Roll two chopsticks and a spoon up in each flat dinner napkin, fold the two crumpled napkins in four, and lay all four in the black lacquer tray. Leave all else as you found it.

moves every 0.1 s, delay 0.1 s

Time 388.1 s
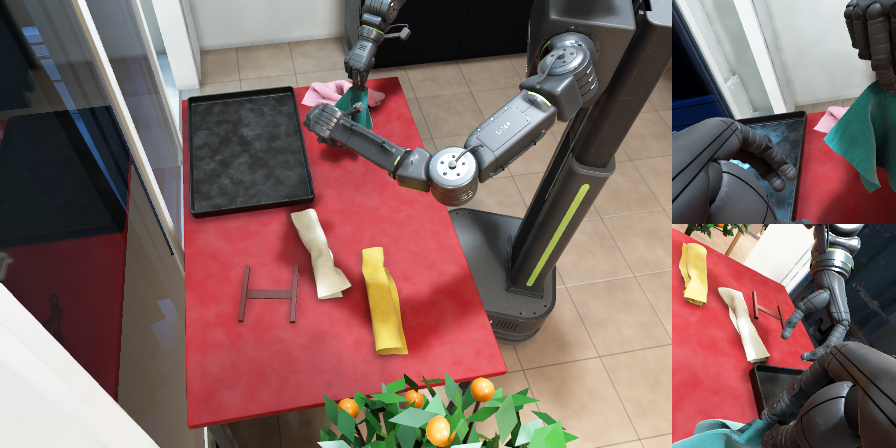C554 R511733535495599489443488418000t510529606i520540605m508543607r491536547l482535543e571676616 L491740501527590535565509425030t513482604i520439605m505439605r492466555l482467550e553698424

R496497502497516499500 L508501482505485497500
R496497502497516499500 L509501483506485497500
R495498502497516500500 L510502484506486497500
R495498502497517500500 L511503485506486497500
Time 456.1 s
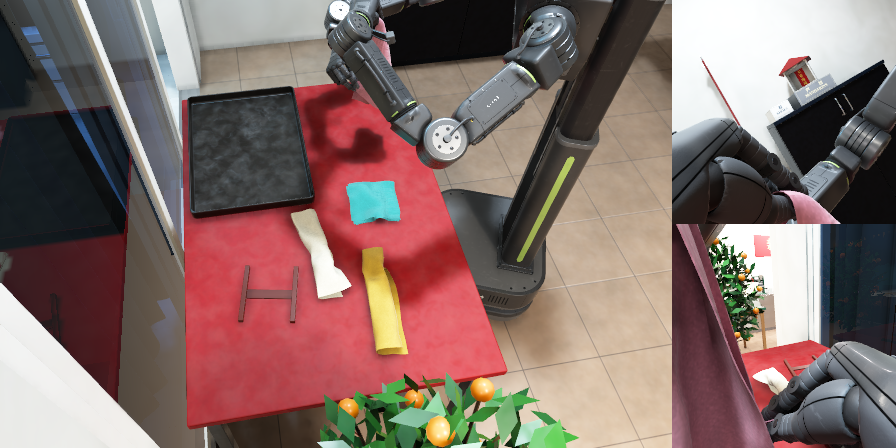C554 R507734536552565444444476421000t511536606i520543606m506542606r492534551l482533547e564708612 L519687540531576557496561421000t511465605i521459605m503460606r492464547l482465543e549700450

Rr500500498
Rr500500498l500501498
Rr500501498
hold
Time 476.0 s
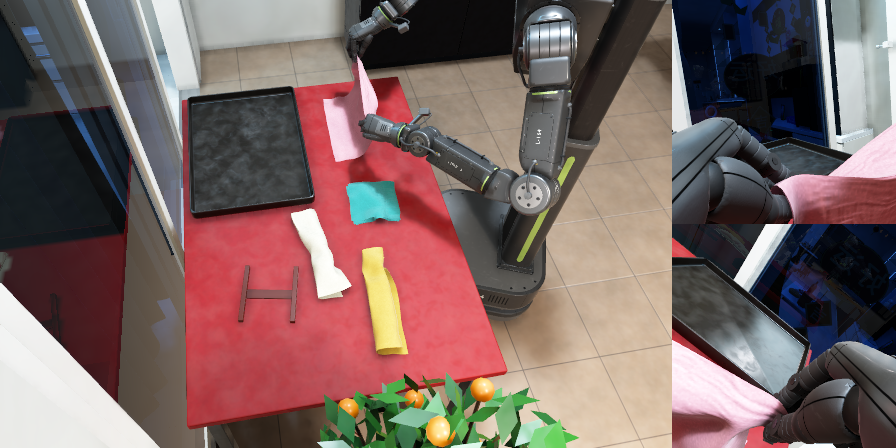C554 R512748583484598486404481480000t512534606i520543606m505544606r492536547l482535542e589706653 L518759526471567569590544495000t512465605i521459605m503461606r492464547l482465543e608734446

R518514503501500495500 L521515503
R516512503501500495500 L519513502500500498500
R514511502501500496500 L516511502500500498500
R511508502 L513508501
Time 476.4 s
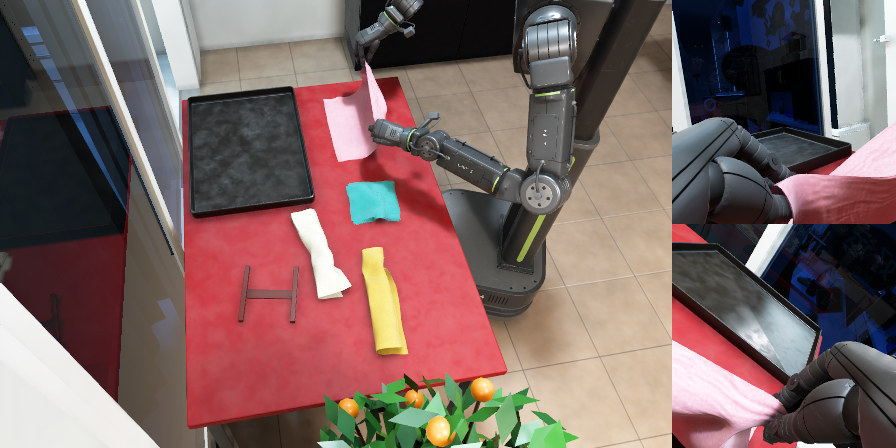C554 R517753584490599487403487480000t512535606i520543606m505544606r492536547l482535542e591707654 L525764527473567569591542495000t512465605i521459605m503461606r492464547l482465543e614735447

R508506501500500498500 L510506501
L506503501
hold
hold
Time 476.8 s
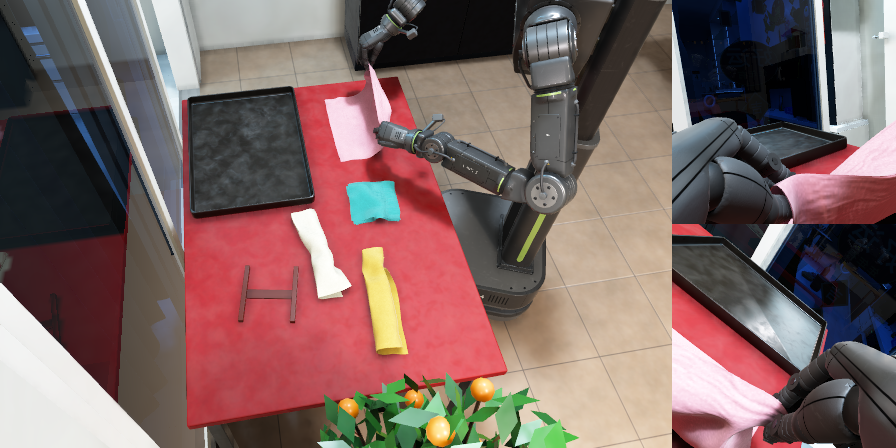C554 R519755584492599488403489480000t512535606i520543606m505544606r492536547l482535542e592707654 L527766527473568569591541495000t512465605i521459605m503461606r492464547l482465543e616735448

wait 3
L501500499
R500499499
hold
L501499499
hold
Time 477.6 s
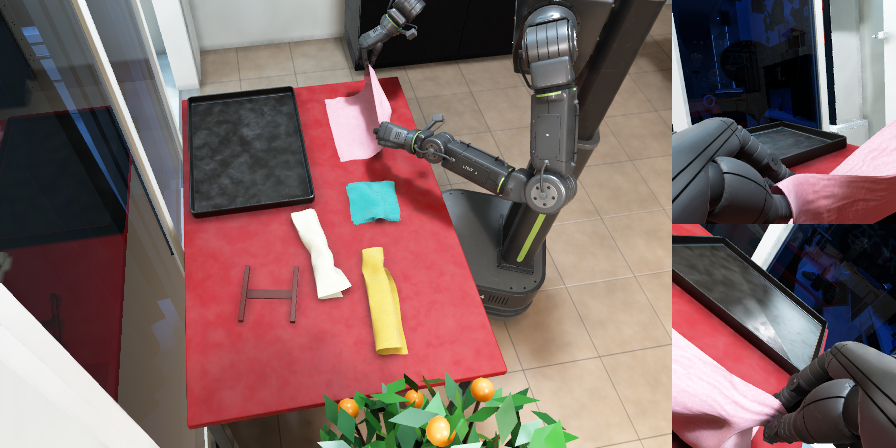C554 R519755584492599488403489480000t512535606i520543606m505544606r492536547l482535542e592707654 L527766527473568569591541495000t512465605i521459605m503461606r492464547l482465543e616735448

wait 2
R495501498501500497500 L496500498
R487503496501500495500 L490500496
R477506494502500491500 L483501494
R471510492502500489500e469493477 L479502492
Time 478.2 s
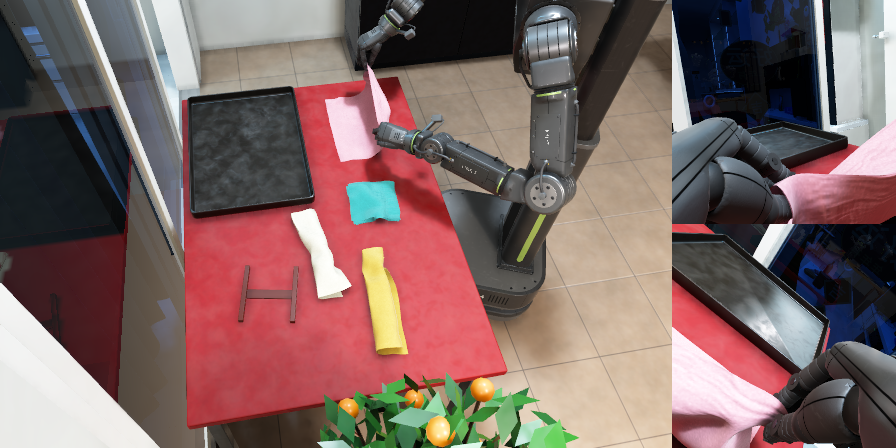C554 R517755583495599488402493480000t512535606i520543606m505544607r492536547l482535542e587707651 L525766526473568569591541495000t512465605i521459605m503461606r492464547l482465543e613735447

R469514491503500487500 L478504491
R470518491503500487500 L478506491
R472522492503500488500 L480510491
R475525493503500489500 L482514492
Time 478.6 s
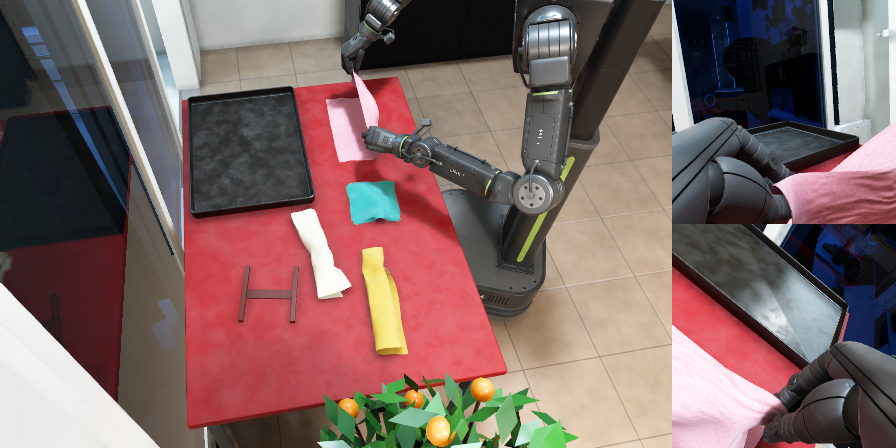C554 R506761580511599491402509480000t512535606i520543606m505544607r492536547l482535542e576705641 L517768524473568569591541495000t512465605i521459605m503461606r492464547l482465543e606734446

R478528494503500489500 L483517493499500500500
R481529495502500489500 L485518494
R483530496502500490500 L486518495
R485530497502500492500 L489518495
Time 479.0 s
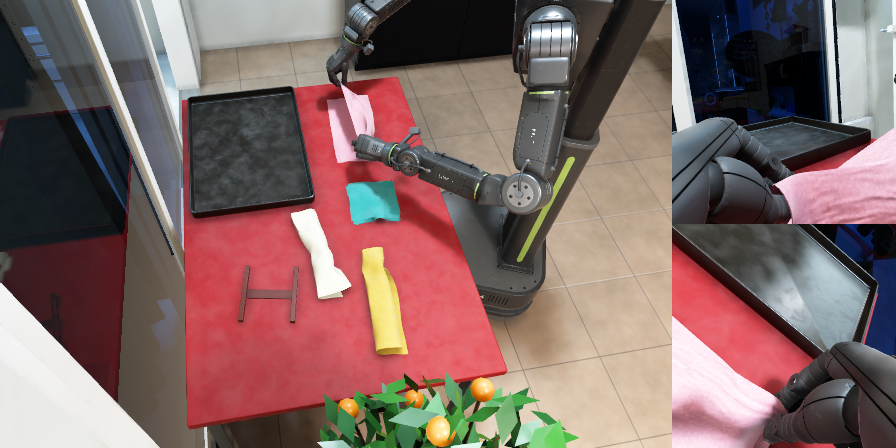C554 R499771578525597494405523480000t512535606i520543606m505544607r492536547l482535542e569707628 L511774521474568569591541495000t512465605i521459605m503461606r492464547l482465543e600734446

R488527497502500493500 L491516496
R491523498502500495500 L493513497
R494518499501500496500 L496510498
R496513500501500497500 L497507499
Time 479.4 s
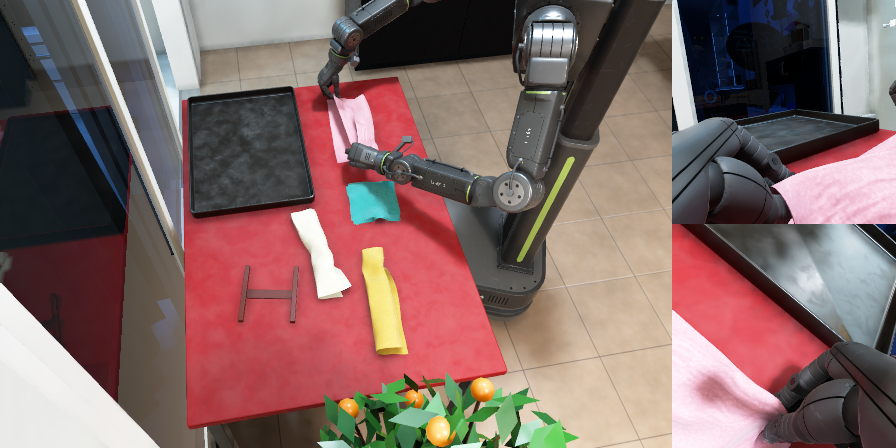C554 R494780577533594496407532480000t512535606i520543606m505544607r492536547l482535542e565709616 L507779520474568568591541495000t512465605i521459605m503461606r492464547l482465543e597735448

R498508500 L499504500
hold
R501500501
hold
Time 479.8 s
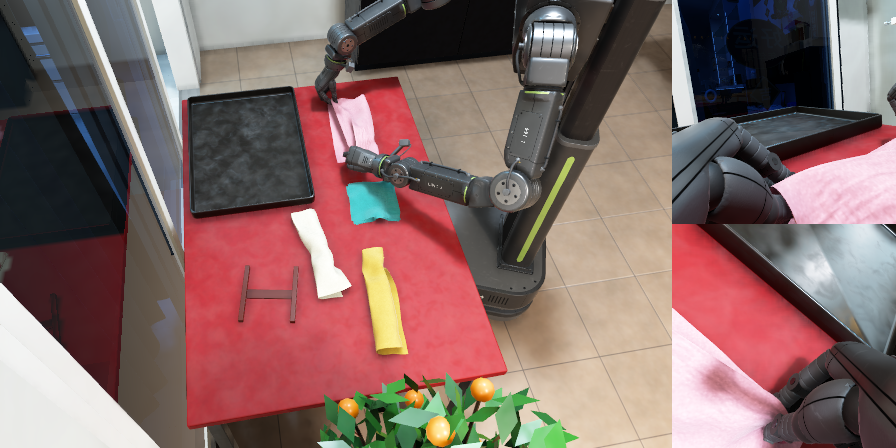C554 R493783577536593496408534481000t512535606i520543606m505544607r492536547l482535542e565710612 L507781520474568568591541495000t512465605i521459605m503461606r492464547l482465543e596735448

hold
hold
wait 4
Lt502489496i498504498m501505497r499500501l500500501
Lt501497498i499496500m502497499r500502502l500500502
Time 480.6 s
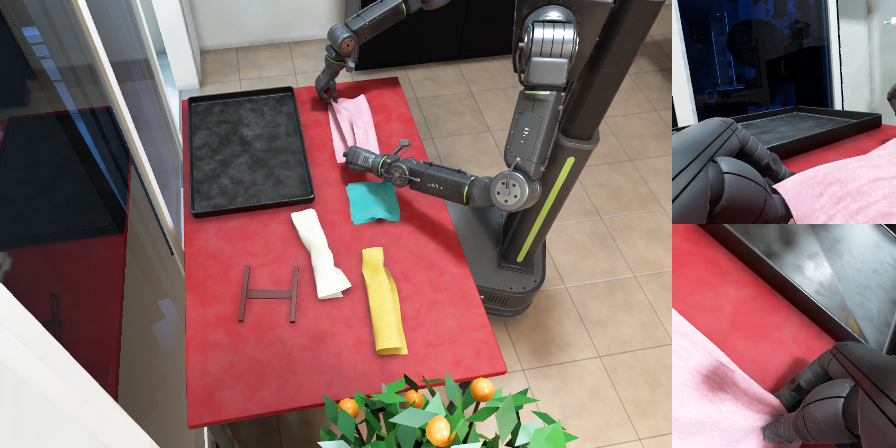C554 R493783577536593497408534481000t512535606i520543606m505544607r492536547l482535542e565710612 L507781520474568568591541495000t512465605i521458605m503461606r492464547l482465543e596735449

Lt501506499i500491500m502489499r500502504l501502505
R502499501 Lt501509500i500488501m501486500r500502507l501502506
Lt500511500i500488500m501487500l500501503
Lt500506500i500494499m501494500l500500501
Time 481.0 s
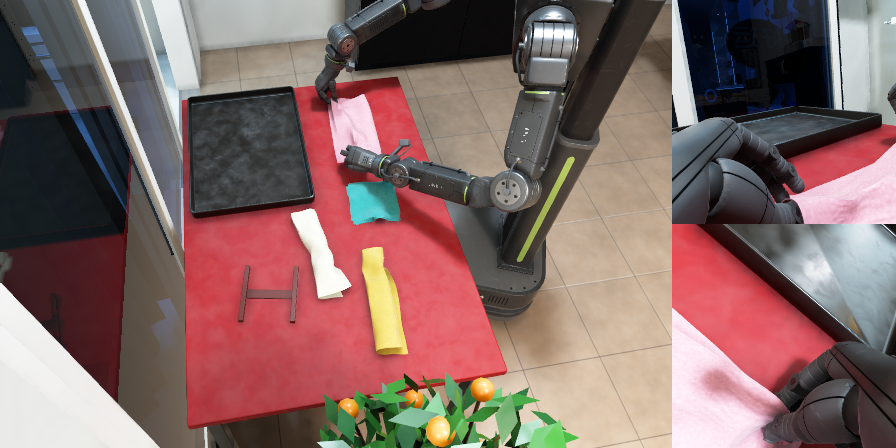C554 R494783577535593497408534481000t512535606i520543606m505544607r492536547l482535542e565710613 L507781520474568568591541495013t513473605i520447606m505447605r492467554l482467548e596735448

Li500499499l500500501
Lr500500501
hold
Ll500500501
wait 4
L501499501
hold
hold
L501498496
L502497490
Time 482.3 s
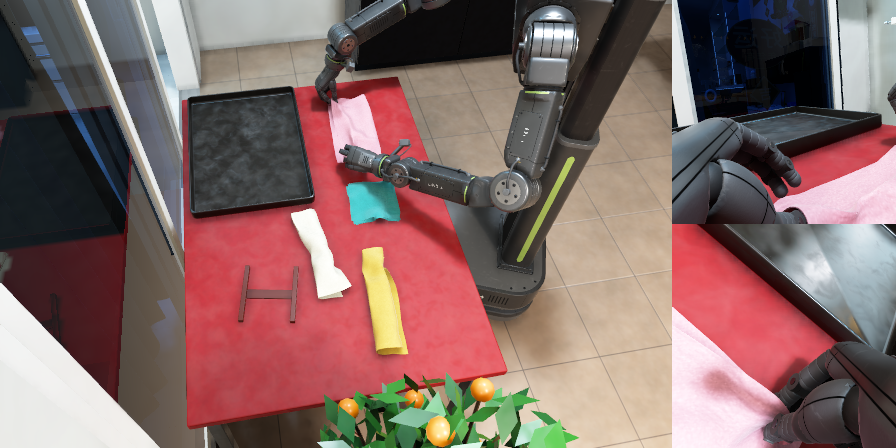C554 R494783577536593497408534481000t512535606i520543606m505544607r492536547l482535542e565710613 L507781520474568568591541495017t513475604i520446605m506446605r492467555l482467550e596735448

L502495482
L502493478500501500500
L501489476499502499500
L501486477498504498500
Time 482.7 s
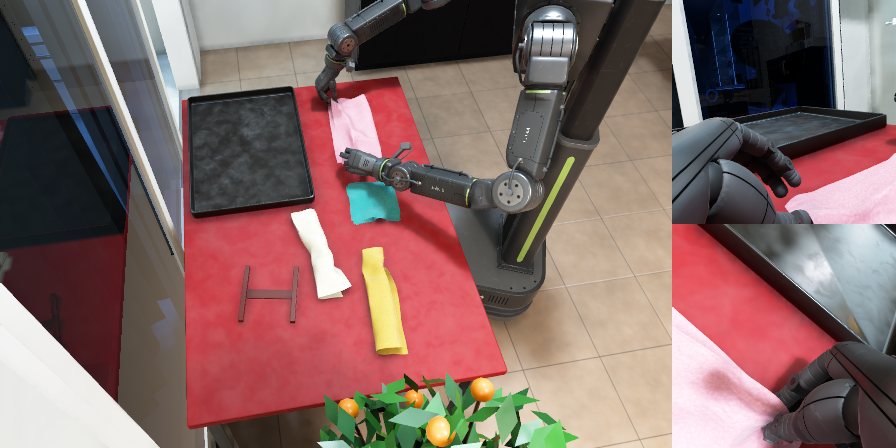C554 R494783577536593497408534481000t512535606i520543606m505544607r492536547l482535542e565710613 L507779514474568568591541494017t513475604i520446605m506446605r492467555l482467550e596730443

L500483479496506496500
L499482483495508496500
L498481488494509496500
L499483491494509496500
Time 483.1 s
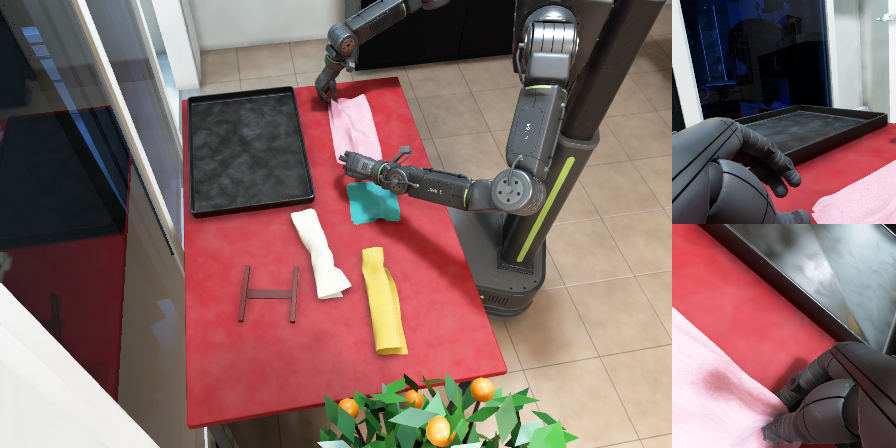C554 R494783577536593497408534481000t512535606i520543606m505544607r492536547l482535542e565710613 L507774507482572567592537486017t513475604i520446605m506446605r492467556l482467550e588717433

L500486494495508496500
L500490495496506497500
L501494497
L501496499
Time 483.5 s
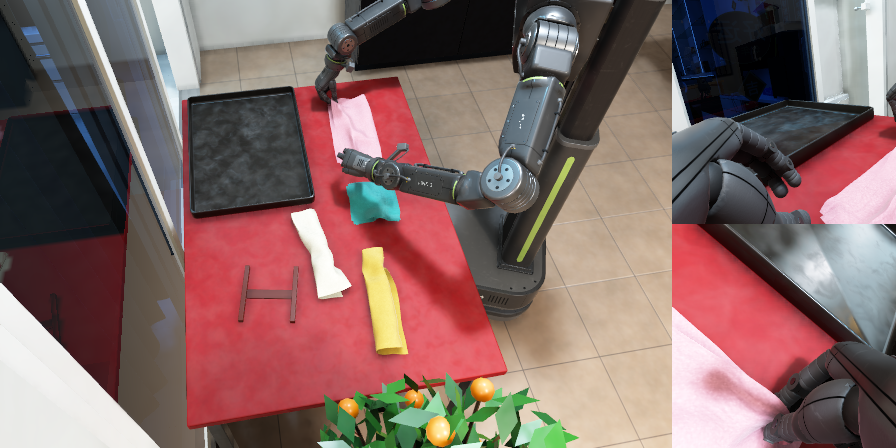C554 R494783577536593497408534481000t512535606i520543606m505544607r492536547l482535542e565710613 L506770504490576564592532476017t513475604i520446605m506446605r492467556l482467550e581707430

hold
hold
hold
hold
Rt502510497i499497499m500496497r500500501l500500501
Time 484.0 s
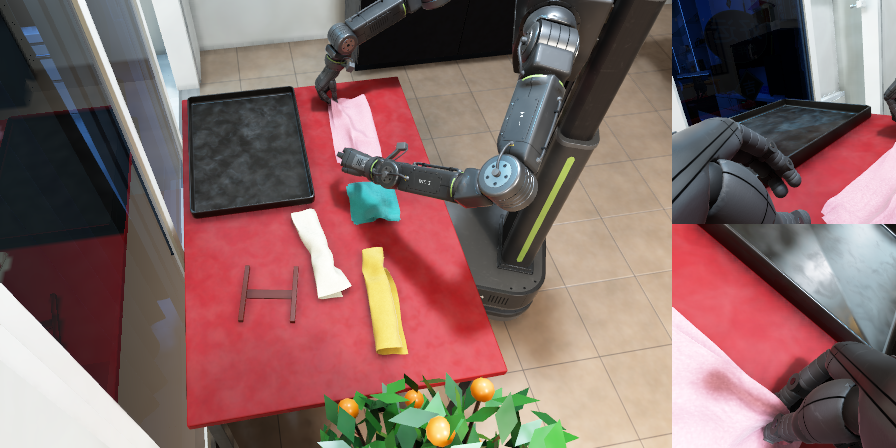C554 R494783577536593497408534481000t512535606i520543606m505544607r492536547l482535542e565710613 L506770504491577564592531475017t513475604i520446605m506446605r492467556l482467550e581707430

Rt501499499i500504500m500504498r500497503l500499502
Rt501491499i500510500m500509499r500498507l501497505
Rt500489499i500511500m500508499l501498506
Ri500507499r500500504
Rt500496500i500502500
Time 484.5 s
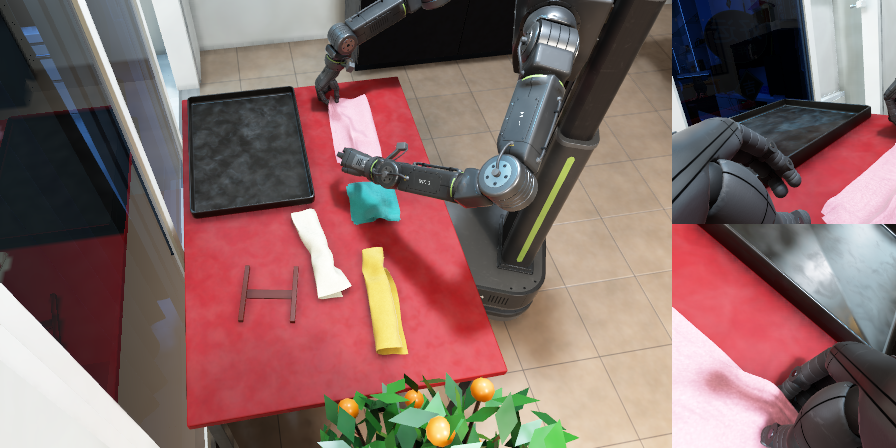C554 R494783577536593497408534481013t513527605i520553606m505553605r492534554l482533548e565710613 L506770504491577564592531475017t513475604i520446605m506446605r492467556l482467550e581707430

Rt500499500r500500501l500500501
Rr500500501l500500501
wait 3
R498495501500500501500
R494491501500500502500
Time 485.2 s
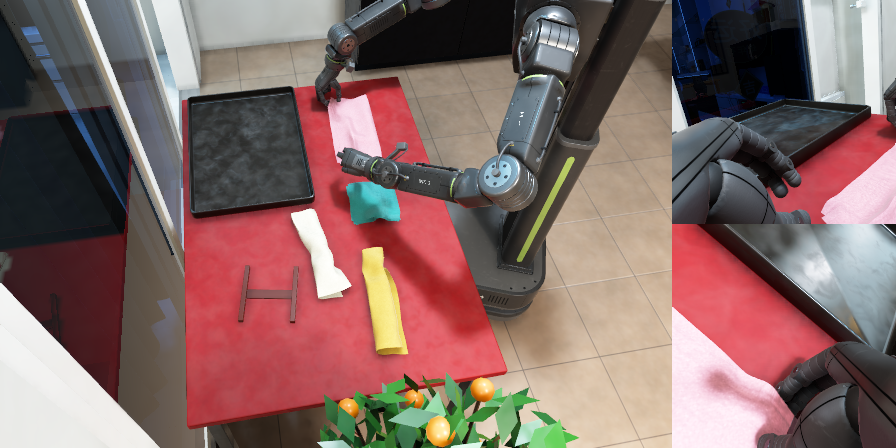C554 R493783577535593497408534481016t512525605i520554606m505554605r492534555l482533550e565710613 L506770504491577564592531475017t513475604i520446605m506446605r492467556l482467550e581707430

R492484501500497504500
R493480501500494506500
R496478502500489509500
R500479502500486510500e502492522
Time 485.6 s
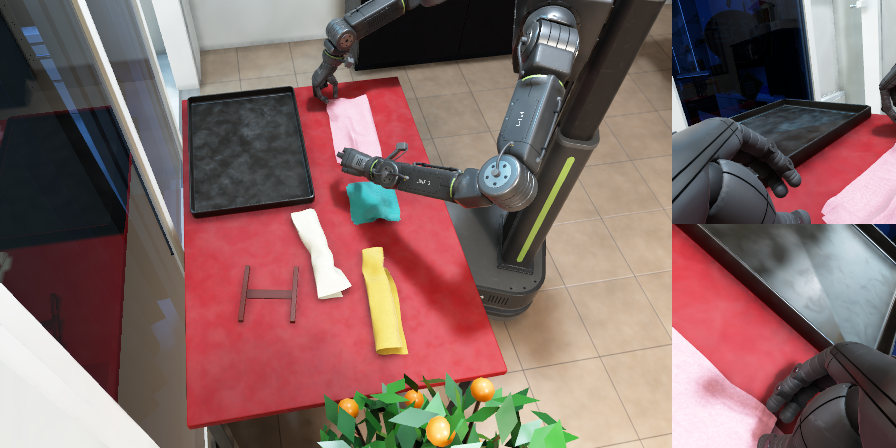C554 R490777578530596499407528475016t512525605i520554606m505554605r492534555l482533550e564708615 L506770504491577564592531475017t513475604i520446605m506446605r492467556l482467550e581707430

R504481501501483510500
R506482499500482510500
R508484498500483509500
R509486499499484508500
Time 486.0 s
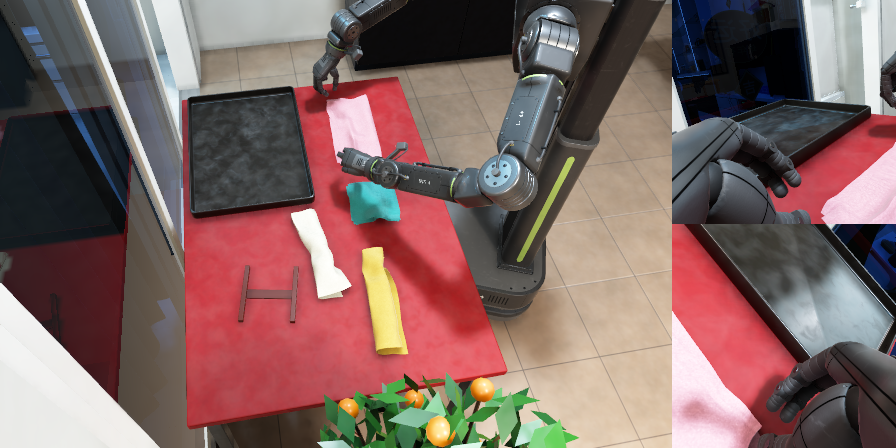C554 R491771577517598504412518457016t512525605i520554606m505554605r492534555l482533550e566706624 L506770504491577564592531475017t513475604i520446605m506446605r492467556l482467550e581707430

R509489499500486506500
R509491499499488505500
R508493499499490504500
R506495500499493503500
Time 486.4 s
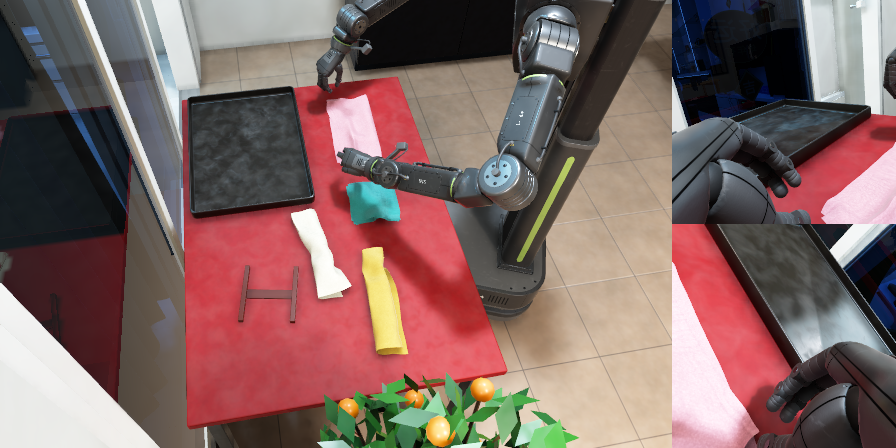C554 R493768577510599506418511444016t512525605i520554606m505554605r492534555l482533550e568705629 L506770504491577564592531475017t513475604i520446605m506446605r492467556l482467550e581707430

R504497500
R503498500500498500500
R502499501
hold
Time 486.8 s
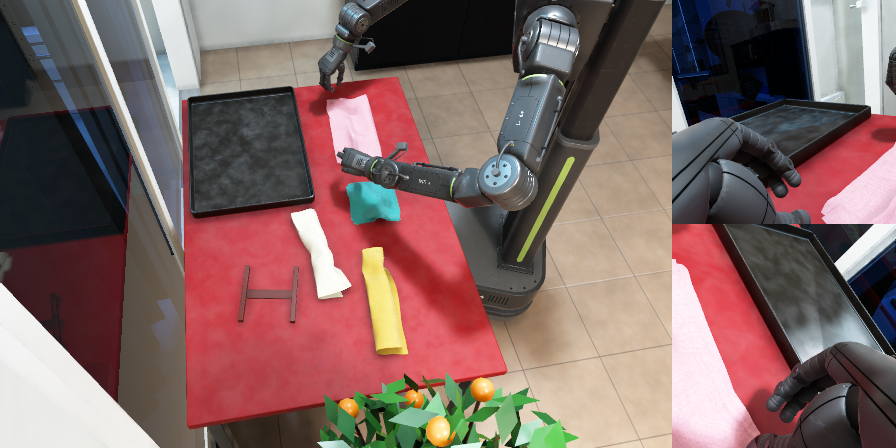C554 R494767577508599506420511440016t512525605i520554606m505554605r492534555l482533550e569705630 L506770504491577564592531475017t513475604i520446605m506446605r492467556l482467550e581707430

hold
R503499500500498501500t500498500i500502500m500502500 L500498504498502499500t500504500i500496500m500497500
R505499499500496501500t500492500i500508500m500507500 L499497507497504499500t500509500i500491500m500492500
R508498498500494502500t500487500i500513500m500513500 L497495512495507499500t500508500
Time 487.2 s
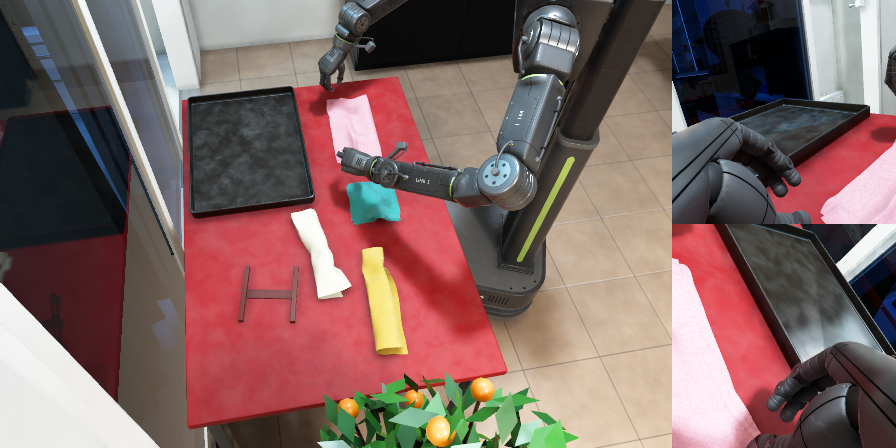C554 R495767577508599507421510439021t512522605i520556606m505556605r492534555l482533550e569705630 L506769505493578562591530473024t513479604i520442605m506442605r492467556l482467550e579705430

R510498497500492502500t500487500i500513500m500513500 L495494515493510498500
R513497496500489503500 L494492519491513498500
R515497494500487503500 L492492521490515498500
R517498493500485503500 L492493523489516499500
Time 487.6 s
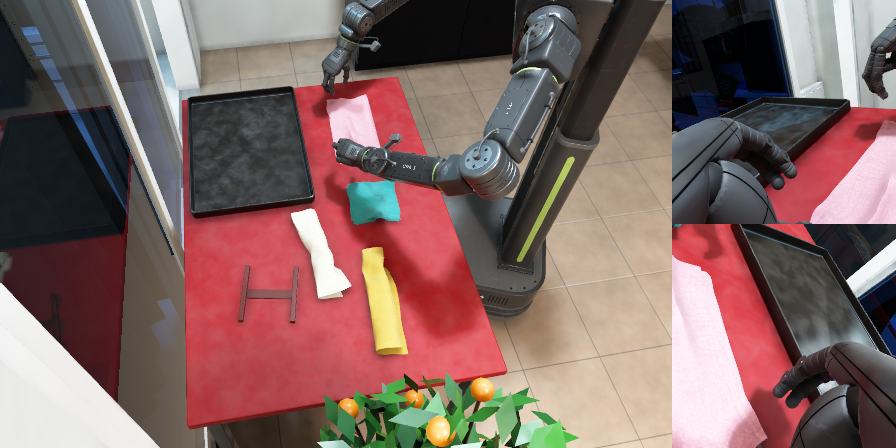C554 R498766575504600508429508430046t512510605i520569606m505569605r492534555l482533550e571706633 L504768511502583556587526458034t513484604i520437605m506438605r492467556l482467550e566696433

R518498492500483503500 L492494524488517500500
R519498491500483503500 L492494524488518501500
R518498491500483503500 L492495524488519501500
R518499491499483503500 L492496524489519501500
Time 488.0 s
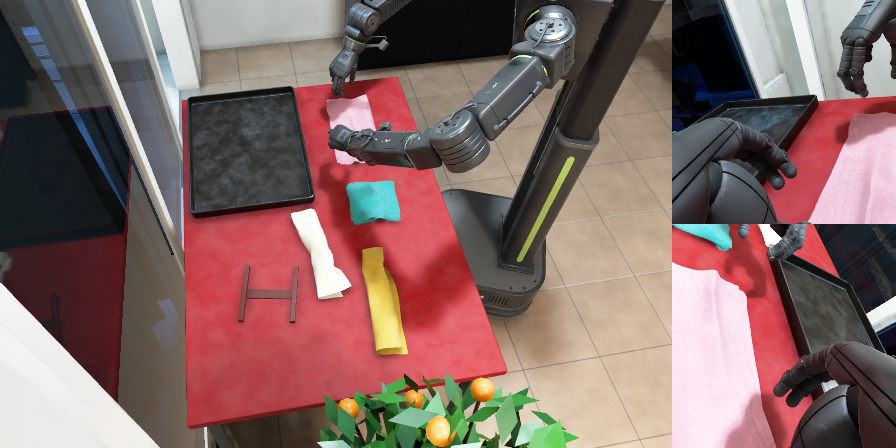C554 R504766572498600508444506418047t512510605i520569606m505569605r492534555l482533550e572706635 L501766519512589543576519438034t513484604i520437605m506438605r492467556l482467550e551685442

R518499490499482503500 L493497525490519501500
R517499490499482503500 L493499526490519502500
R517499489499483503500e499499500 L494499526491519503500
R516501488499483502500 L494501526491519503500
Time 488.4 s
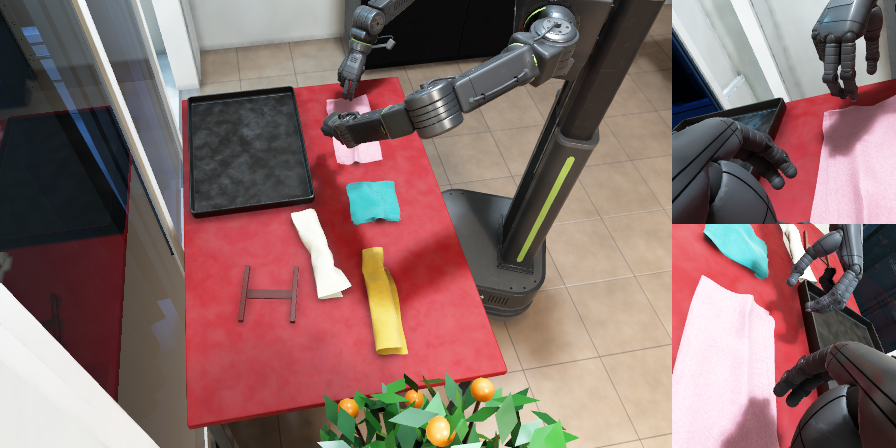C554 R509766568493600507462503407047t512510605i520569606m505569605r492534555l482533550e573707636 L499766527519594529560513421034t513484604i520437605m506438605r492467556l482467550e540677456

R516502487499483502500 L495502526492519503500e480497540
R516504487499483502500 L495504526492519503500e483503538
R515506487499483503500 L495504526493519503500e487506535
R515507486499484502500 L496505526494520504500e488511535
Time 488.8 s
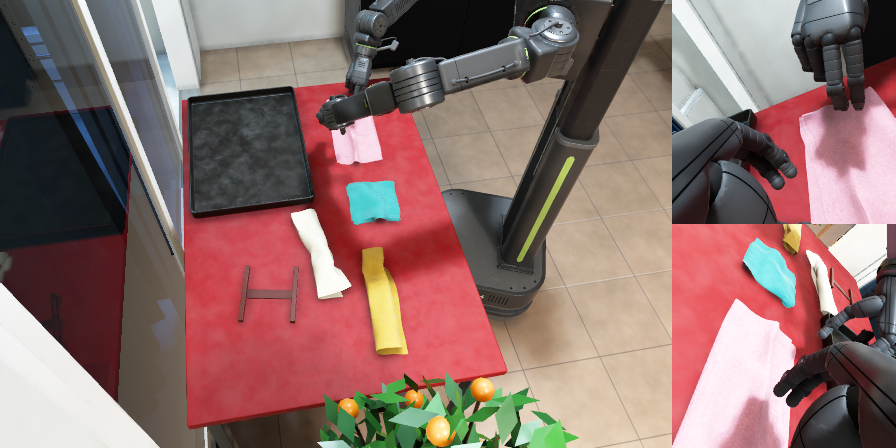C554 R514767564489599504482502402047t512510605i520569606m505569605r492534555l482533550e573708635 L497768535520597516540506408034t513484604i520437605m506438605r492467556l482467550e534677469

R514508486499484502500 L496506525494519504500e491514532
R513509487499486501500 L497508524495518504500e493517531
R511510488499487501500 L497509522496517504500e495519529
R509510489499488501500 L497509521497516504500e497521527
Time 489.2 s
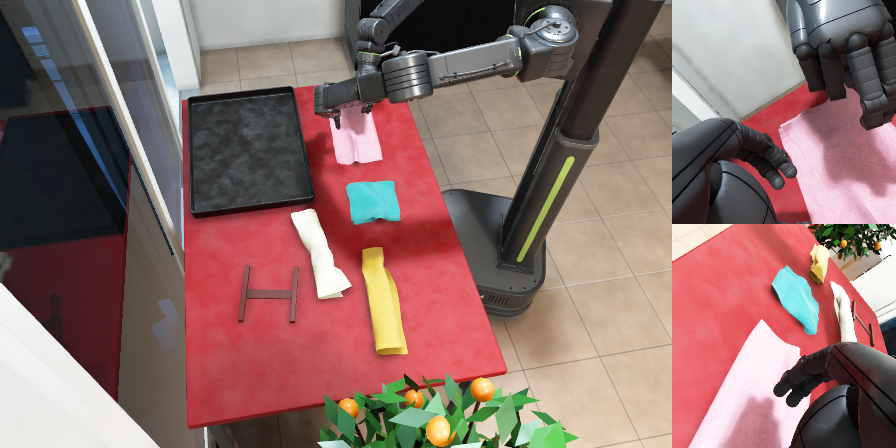C554 R518771559487599501499501400047t512510605i520569606m505569605r492534555l482533550e573710632 L495770543518598505518502402034t513484604i520437605m506438605r492467556l482467550e532681479

R507512489499489501500 L498511518498514504500
R506513491500492501500 L499513516498512503500
R505515492500494500500 L499515514499510503500
R504514495500496500500 L500516511500508502500
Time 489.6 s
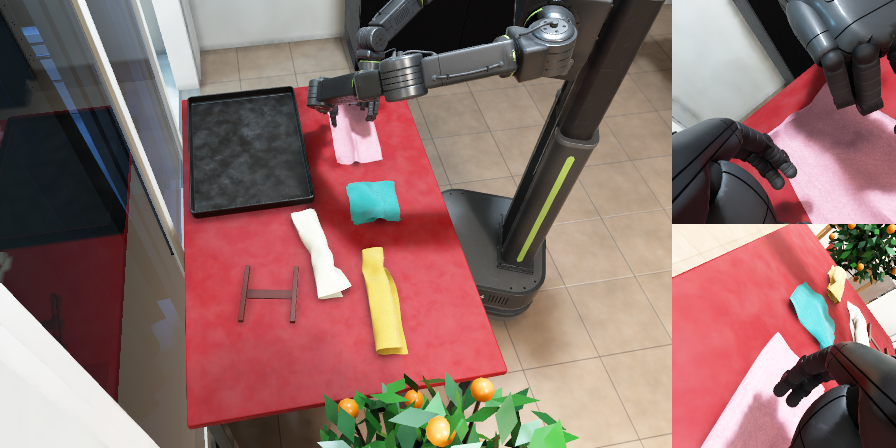C554 R520775555486599499510500401047t512510605i520569606m505569605r492534555l482533550e572713629 L494775549515599500502500400034t513484604i520437605m506438605r492467556l482467550e531688487

R502512497500497500500 L500515508500506502500
R502509497 L501512505500504501500
R501507498500499500500 L501509504
hold
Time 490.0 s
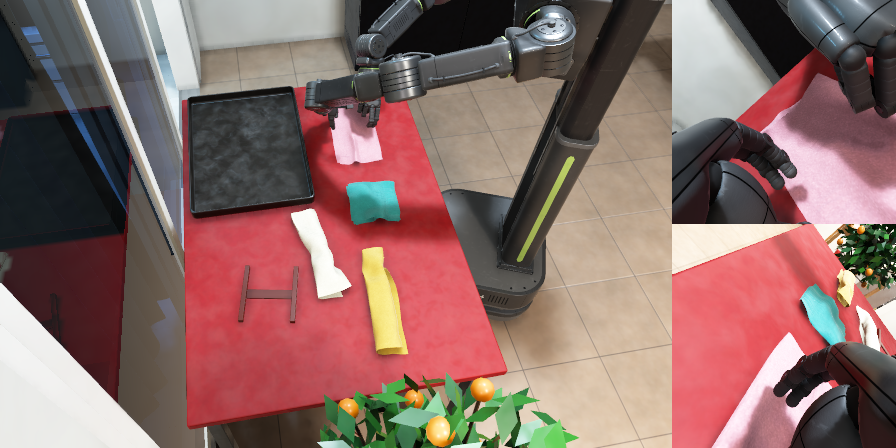C554 R520779554486599498513500401047t512510605i520569606m505569605r492534555l482533550e573715626 L493780551514599499496500400034t513484604i520437605m506438605r492467556l482467550e532693492

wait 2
L501499500
hold
R501500500 L501500500
R502504500 L501504500501500500500
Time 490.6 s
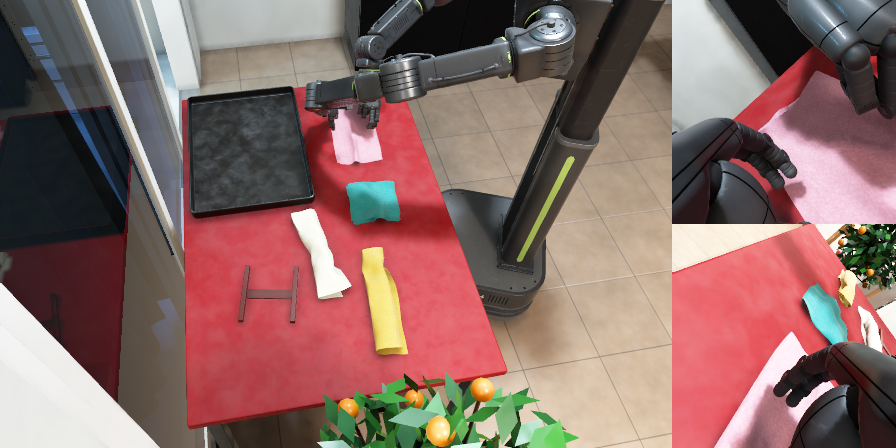C554 R520780554486599498513500401047t512510605i520569606m505569605r492534555l482533550e573715626 L493780552514599499496500400034t513484604i520437605m506438605r492467556l482467550e532694493

R502509500499500500500 L502508499502499500500
R503512500 L502511499503499500500
R503513500498500500500 L502511499503498500500
R503512500 L502510499
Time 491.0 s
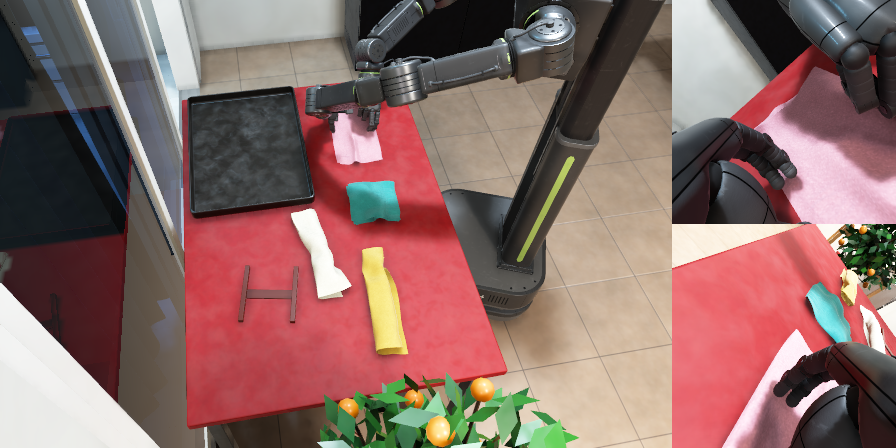C554 R520783554487599497513499401047t512510605i520569606m505569605r492534555l482533550e574717625 L493784551514599502497503400034t513484604i520437605m506438605r492467556l482467550e534698493

R502509501 L502508500502499501500
R502505501499500500500
R501502501
Rt501499500
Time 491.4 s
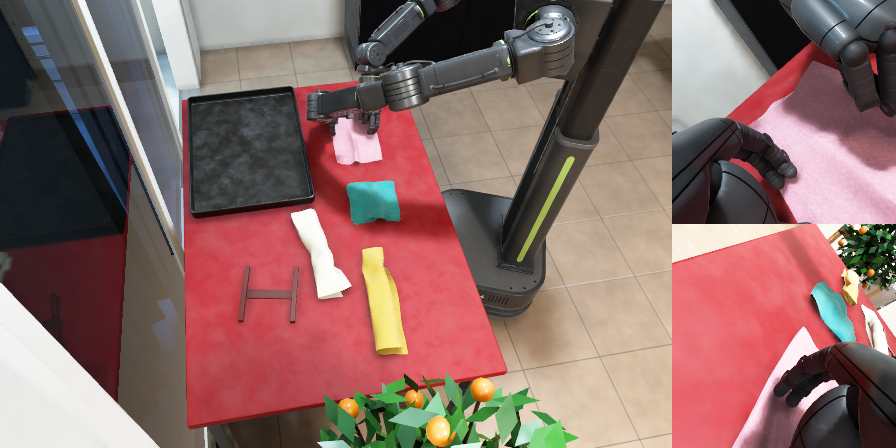C554 R521785554487599495513497401047t512510605i520569606m505569605r492534555l482533550e574719624 L494786551513599504498504400034t513484604i520437605m506438605r492467556l482467550e534700493

L501501500
Ri500501499
Rt501503500i500498500m500497500 Lt500497500i500503500m500502500
Rt501505500i500495500m500495500 Lt500495500i500505500m500504500
Rm500495500
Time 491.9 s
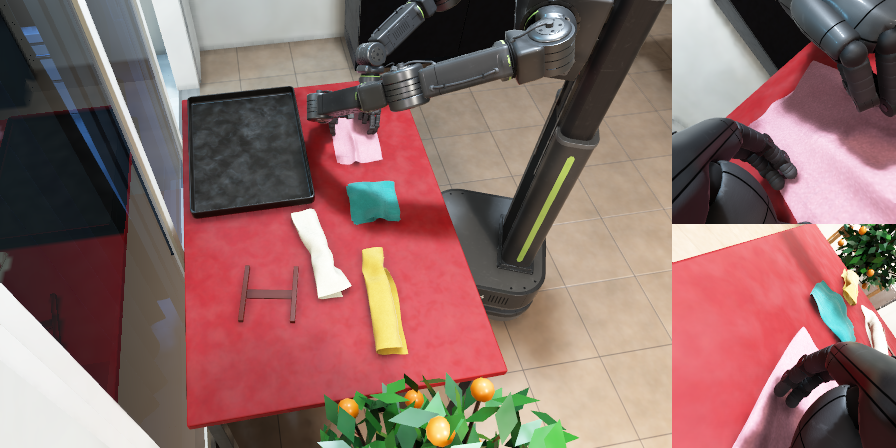C554 R521785554487599496513498401045t512510604i520568605m505567605r492534555l482533550e574719624 L494786551513599504498504400031t513483604i520440605m506439605r492467556l482467550e534700493

Ri500495500m500495500 Lt500496500i500505500m500504500
Rt501505500i500495500m500495500 Lt499497500i500505500m500504500
Ri500494500m500495500 Lt499497500i500505500m500504500
Rt501505500i500494500m500495500 Lt499497500i500505500m500504500
